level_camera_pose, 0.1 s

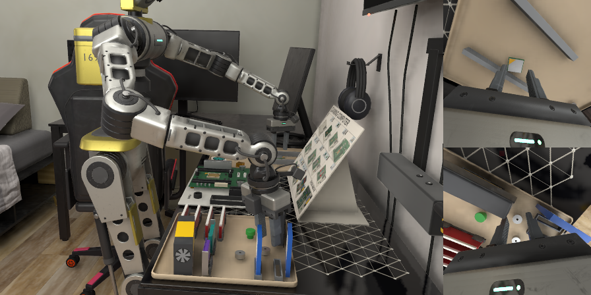R 115 419 843, 14 98 10, 57 0 -82, 36. L 252 418 1660, 0 100 -1, -94 0 -33, 41. Base. Camera 1228, 1 25 97, 100 -2 0
R529605461514598510557500418036 L563605665500600499406500467041 B500500500

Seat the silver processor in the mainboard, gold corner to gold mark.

L564605665500600499407500462041
